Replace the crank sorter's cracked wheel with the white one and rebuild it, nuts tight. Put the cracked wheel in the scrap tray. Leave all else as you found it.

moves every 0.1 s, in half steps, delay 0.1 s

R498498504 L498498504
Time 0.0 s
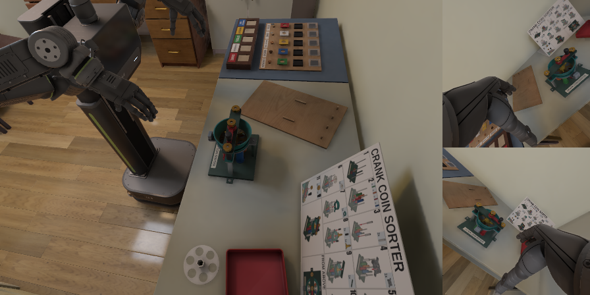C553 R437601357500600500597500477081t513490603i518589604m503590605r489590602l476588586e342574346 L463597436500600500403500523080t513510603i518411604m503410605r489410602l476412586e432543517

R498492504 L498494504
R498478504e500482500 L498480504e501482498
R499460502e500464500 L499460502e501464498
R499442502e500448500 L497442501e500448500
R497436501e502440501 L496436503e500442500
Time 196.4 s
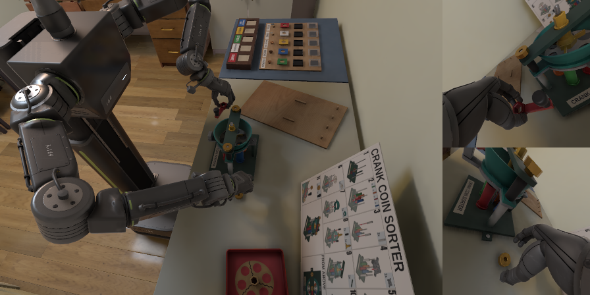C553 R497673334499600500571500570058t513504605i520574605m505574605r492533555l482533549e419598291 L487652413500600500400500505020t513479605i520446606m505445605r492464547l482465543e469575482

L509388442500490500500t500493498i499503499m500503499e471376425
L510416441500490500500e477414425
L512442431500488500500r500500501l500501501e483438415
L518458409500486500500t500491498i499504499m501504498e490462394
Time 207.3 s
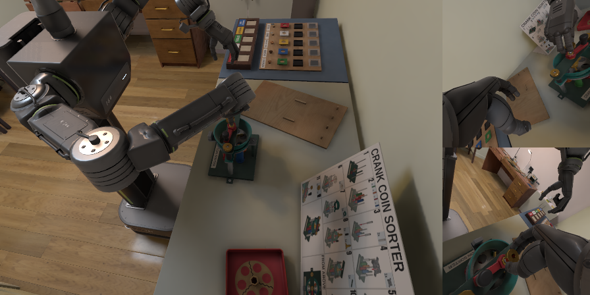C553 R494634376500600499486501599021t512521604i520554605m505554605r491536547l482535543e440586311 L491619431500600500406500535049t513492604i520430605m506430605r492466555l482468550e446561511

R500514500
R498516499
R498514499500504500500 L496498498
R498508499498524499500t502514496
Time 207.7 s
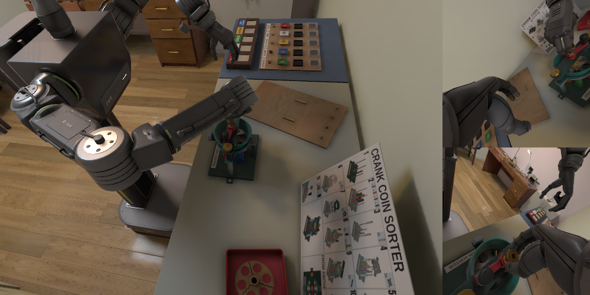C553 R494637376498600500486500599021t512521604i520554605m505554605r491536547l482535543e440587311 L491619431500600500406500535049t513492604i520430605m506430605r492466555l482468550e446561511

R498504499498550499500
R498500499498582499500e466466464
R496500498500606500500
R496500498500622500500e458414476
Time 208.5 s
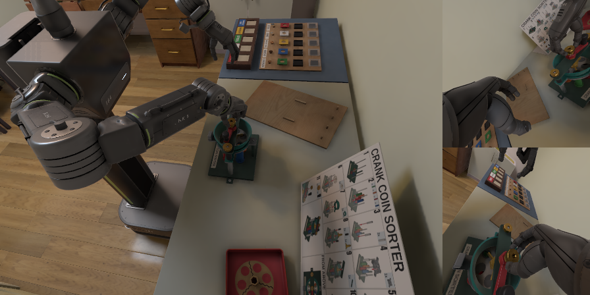C553 R495637376498600499572502570021t512521604i520554605m505554605r491536547l482535543e432568307 L491619431500600500406500535049t513492604i520430605m506430605r492466555l482468550e446561511

R496498500501536498500t504514497 L498498499
hold
hold
hold
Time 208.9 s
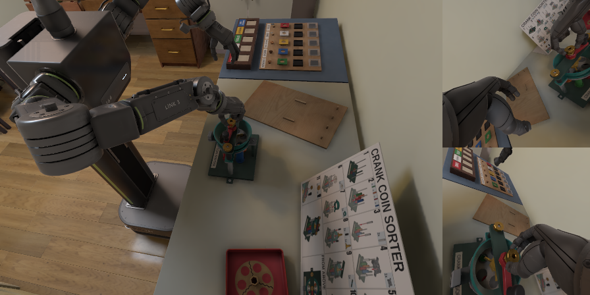C553 R495637376499600501585501553021t512521604i520554605m505554605r491536547l482535543e432566308 L491619431500600500406500535049t513492604i520430605m506430605r492466555l482468550e446561511

R496500500
hold
Rt503510498i499493498m500495499
R496498500t501504500i500498500m500498500
Rt500499500i500501500m500501500
Rt500499500i500501500
Rt500498500i500501500m500502500
Rt500498500i500502500m500502500
Rt501495500i500507500m500506500r500499501l500499501
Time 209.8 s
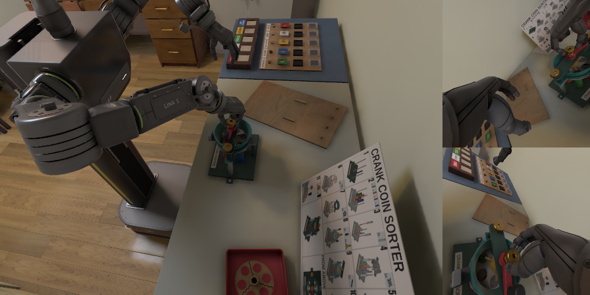C553 R494637376499600501585501553026t511519604i520557606m505557606r491536547l482535543e432566308 L491619431500600500406500535049t513492604i520430605m506430605r492466555l482468550e446561511

R504500500t501490500i500512500m500512500r500498503l500500502
R511502505498500499500t501486500i500515500m500515500r500499505l500499503
R517502526t500490500i500511500m500512500l501498505
R520502547r500500502
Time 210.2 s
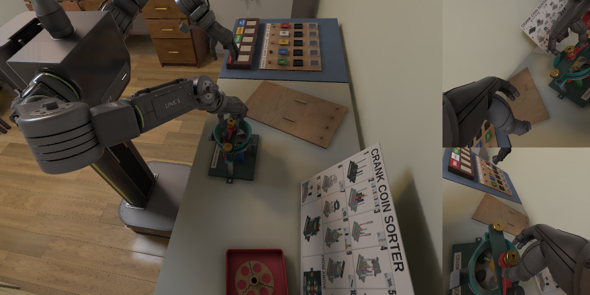C553 R496637377499600500585501553054t512506605i520572606m505573606r491534551l482534546e433566309 L491619431500600500406500535049t513492604i520430605m506430605r492466555l482468550e446561511

R531500552t500498500r500500502l500500502
R541500544l500500502
R548500520501500498500r500500502
R547500498t498506500
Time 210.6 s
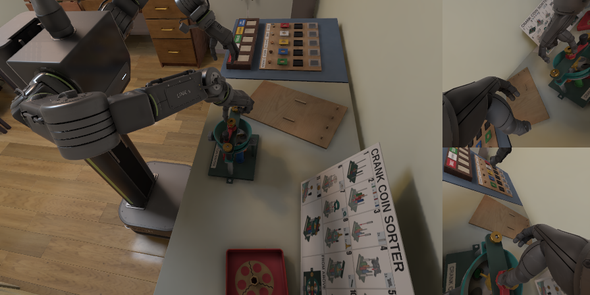C553 R501638384498600500585502553063t517499604i520574606m505575606r491534553l482533549e439567316 L490619431500600500406500535049t513492604i520430605m506430605r492466555l482468550e446561511

R537500473r500500502
R519500454t492505500
R493502448t490502500
R468500454t492498500e470496464
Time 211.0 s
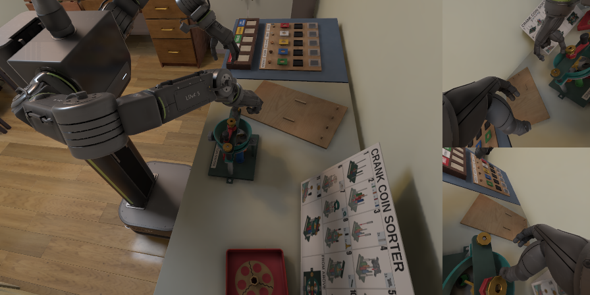C553 R506638380499600500585501553052t513510604i520574606m505575606r491534555l482533550e438570314 L491620431500600500406500535049t513492604i520430605m506430605r492466555l482468550e446561511

R451500477t495495500
R448498502t499494500
R461498526t501495500
R481500542t503496500
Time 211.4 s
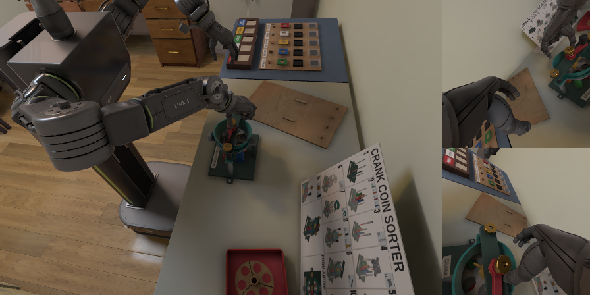C553 R499638378499600500585500553058t506504604i520574606m505575606r491534555l482533550e435568311 L490619431500600500406500535049t513492604i520430605m506430605r492466555l482468550e446562511

R506500545t505498500
R526500539t507502501
R541500521t506506501
R548500501t501509501
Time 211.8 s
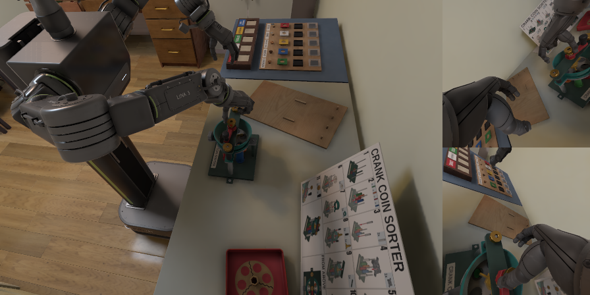C553 R501638384499600500585501553066t517497604i520574606m505575606r491534555l482533550e438568316 L490619431500600500406500535049t513492604i520430605m506430605r492466555l482468550e446562511

R539500474t497510500e506510501
R520502457t493508500
R493502448t491504500
R468502454t491499500
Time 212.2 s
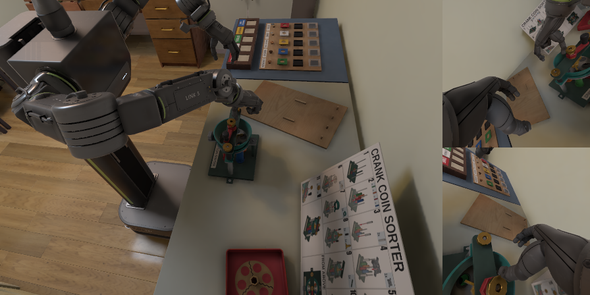C553 R506638380499600500585501553050t515512604i520574606m505575606r491534555l482533550e438569315 L491620431500600500406500535049t513492604i520430605m506430605r492466555l482468550e446561511

R452500475t493495500
R446500497t497492500
R452498504t500492500
R464498501t504493500
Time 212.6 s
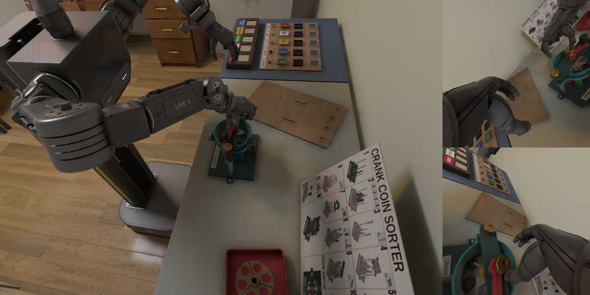C553 R499638377499600500585501553056t507506604i520574606m505575606r491534555l482533550e434568310 L491619431500600500406500535049t513492604i520430605m506430605r492466555l482468550e446561511

R477500498t505496500
Rt504499500
Rt502501500
R496498498
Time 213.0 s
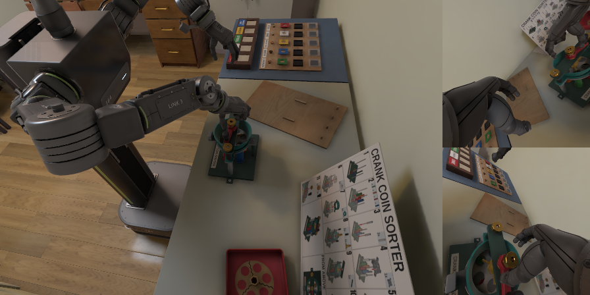C553 R496638377499600500585501553059t512503604i520574606m505575606r491534555l482533550e433568309 L491619431500600500406500535049t513492604i520430605m506430605r492466555l482468550e446561511

hold
hold
R506498507
R513498515501500498500
R513500528e520496527
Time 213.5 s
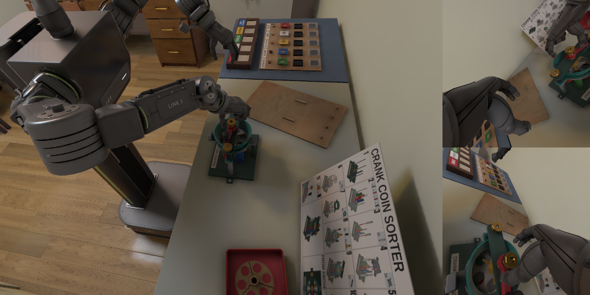C553 R497638377499600500585501553059t512503604i520574606m505575606r491534555l482533550e434568309 L491619431500600500406500535049t513492604i520430605m506430605r492466555l482468550e446561511

R511500538
R517500543
R531498539t501504501
R543498520t500506501
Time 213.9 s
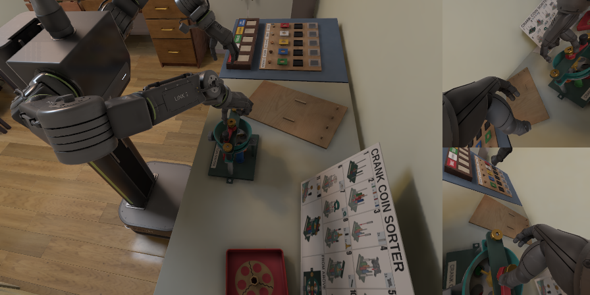C553 R500638383500600500585500553063t515499604i520574606m505575606r491534555l482533550e438568315 L490619431500600500406500535049t513492604i520430605m506430605r492466555l482468550e446561511

R547500498t498507501
R537500473t496506500
R517502455t494505500
R490500451t495502500
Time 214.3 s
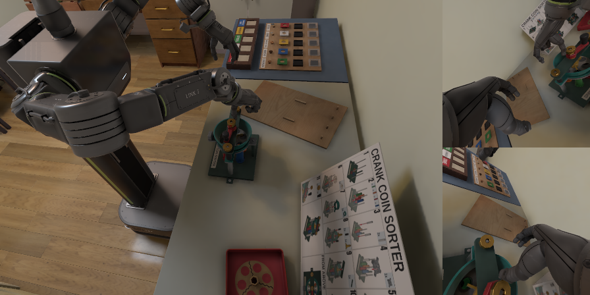C553 R506638382499600500585500553054t514508605i520574606m505575606r491534555l482533550e439570316 L491620431500600500406500535049t513492604i520430605m506430605r492466555l482468550e446561511

R467498458e473494468
R454498481t498497500
R450498503500502500500t501494499
R461498526t503493499
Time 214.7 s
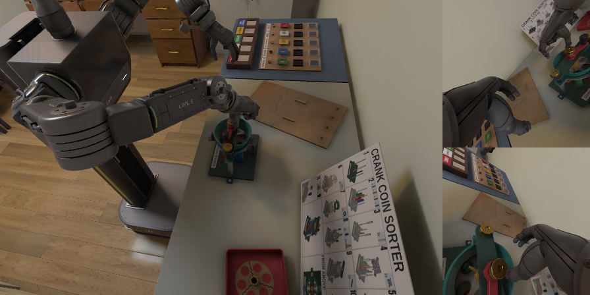C553 R501638377500600500585500553053t506509604i520574606m505575606r491534555l482533550e435568311 L491619431500600500406500535049t513492604i520430605m506430605r492466555l482468550e446561511

R474498541t506494500
R481498542t509498501
R481498531t509501501
R486500496t506504500
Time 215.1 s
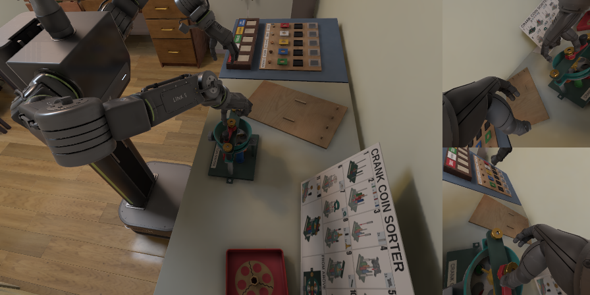C553 R497638383500600500585500552061t513501604i520574606m505575606r491534555l482533550e436567313 L491619431500600500406500535049t513492604i520430605m506430605r492466555l482468550e446561511

R489500462t501503500
R494498455t498502500e479500475
R496498467
hold
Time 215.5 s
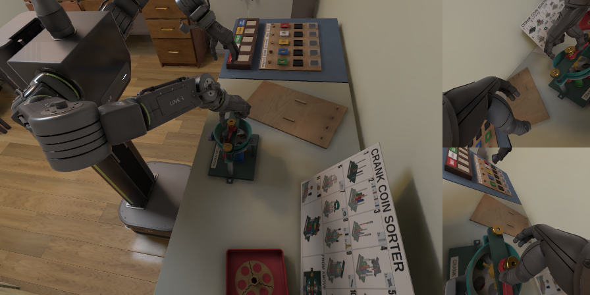C553 R496638378500600500585500552058t513504604i520574606m505575606r491534555l482533550e434567310 L491619431500600500406500535049t513492604i520430605m506430605r492466555l482468550e446561511

hold
hold
hold
hold
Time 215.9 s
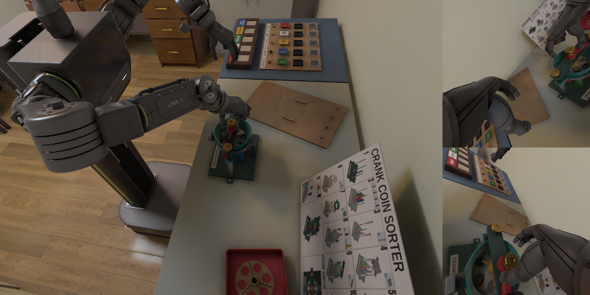C553 R497638377500600500585500552058t513504604i520574606m505575606r491534555l482533550e433567309 L491619431500600500406500535049t513492604i520430605m506430605r492466555l482468550e446562511

R493498497t500504500i500499499m500497499
R489498495t500509500i500494499m500492499
R486498493t500513500i500489500m500488500
R486500493500496500500t500512500i500487500m500488500
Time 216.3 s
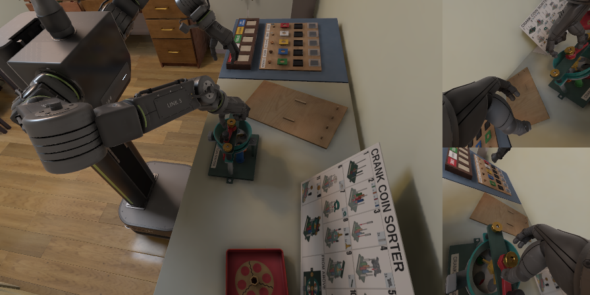C553 R496638377500600500585500552043t513512604i520568605m505567605r491534555l482533550e432567309 L491619431500600500406500535049t513492604i520430605m506430605r492466555l482468550e446562511

R487500494500474500500t500510500i500488500m500488500
R493500497500448500500i500495500m500496500
R496498498500418500500t500506498i499497499m500497499r500500499e503574470
R498498499500394500500t501516495i499492498m500493497r500500498l500500498
